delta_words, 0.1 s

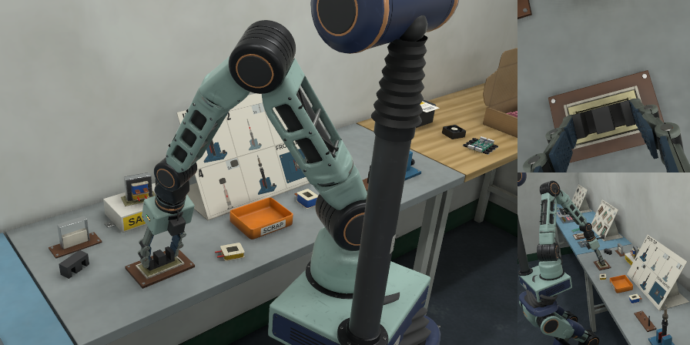R -207 829 1116, -20 94 26, 80 0 60, 64. Camera 1675, 1 48 88, 100 -3 0

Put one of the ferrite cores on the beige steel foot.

R down 1 tipaway 0 open 15
